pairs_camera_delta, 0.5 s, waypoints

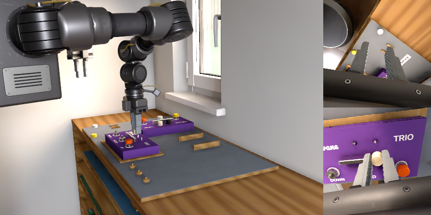R -92 82 1231, 4 98 20, 51 16 -85, 18. L -368 -152 1549, 4 98 21, 69 -17 71, 30. Base. Camera 420, -4 -98 -21

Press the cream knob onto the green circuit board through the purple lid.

R: position x=+19 y=+10 z=+13 grip=-18 | L: position x=+0 y=+0 z=+0 | base forward=+0 left=+0 turn_left=+0.0
